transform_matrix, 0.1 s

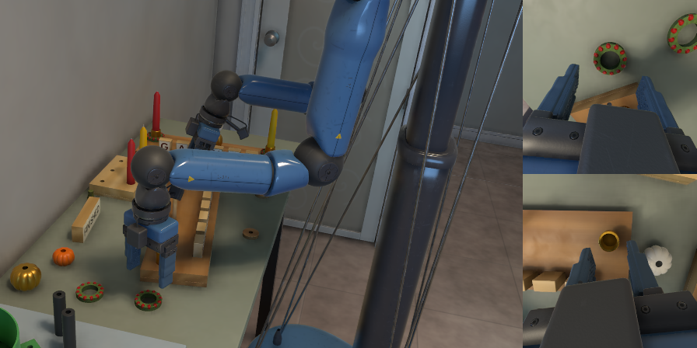R 428 -40 94, 31 12 -94, 37 -93 0, 41. L 378 391 78, 0 0 -100, 92 -40 0, 73. Base. Camera 61 1308 803, 12 -88 -46, -98 -19 11
right matrix: 0.877 0.368 0.310 0.428 0.348 -0.930 0.120 -0.040 0.333 0.002 -0.943 0.094; gripper: 0.041
left matrix: 0.400 0.916 0.003 0.378 0.916 -0.400 -0.001 0.391 0.000 0.003 -1.000 0.078; gripper: 0.073
base: 0.000 0.000 0.000

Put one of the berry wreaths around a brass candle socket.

right matrix: 0.877 0.368 0.310 0.428 0.348 -0.930 0.120 -0.040 0.333 0.003 -0.943 0.094
left matrix: 0.401 0.916 0.003 0.379 0.916 -0.401 0.000 0.390 0.001 0.003 -1.000 0.065
